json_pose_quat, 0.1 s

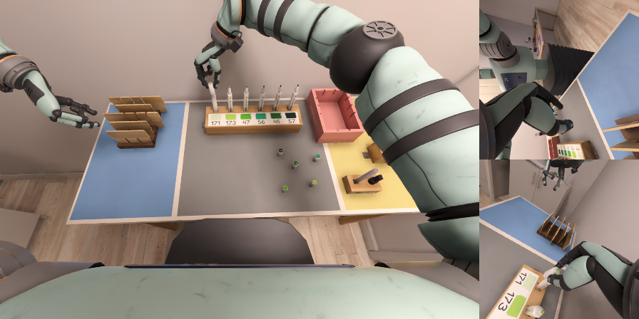R 550 84 168, -23 -9 -97, 12 99 -11, 3, tips 13 29 104, 13 51 105, 5 38 53. L 401 352 205, 25 -50 -83, 89 46 -1, 15, tips 13 -20 104, 12 -59 105, 6 -36 62. Base. Head 0 57. Camera 124 2 551, 43 0 -90, 0 -100 0
{"right": {"position": [0.550, 0.084, 0.168], "rotation": [0.111, -0.064, -0.990, 0.050], "gripper": 0.003, "thumb": [0.013, 0.029, 0.104], "index": [0.013, 0.051, 0.105], "middle": [0.005, 0.038, 0.053]}, "left": {"position": [0.401, 0.352, 0.205], "rotation": [0.245, 0.497, 0.818, -0.154], "gripper": 0.015, "thumb": [0.013, -0.020, 0.104], "index": [0.012, -0.059, 0.105], "middle": [0.006, -0.036, 0.062]}, "base": [0.000, 0.000, 0.000], "head": [0.000, 0.999]}

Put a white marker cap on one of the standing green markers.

{"right": {"position": [0.550, 0.085, 0.163], "gripper": 0.000, "thumb": [0.014, 0.039, 0.101], "index": [0.015, 0.041, 0.102], "middle": [0.005, 0.037, 0.054]}, "left": {"position": [0.401, 0.351, 0.205], "gripper": 0.014, "thumb": [0.013, -0.021, 0.104], "middle": [0.005, -0.036, 0.062]}}
